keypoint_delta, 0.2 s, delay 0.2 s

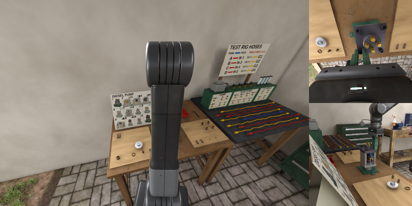R 98 539 522, 0 100 1, 97 0 23, 12. Base. Camera 700, 0 55 84, 100 0 0

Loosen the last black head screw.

R500500498521499489477499511 B500500500
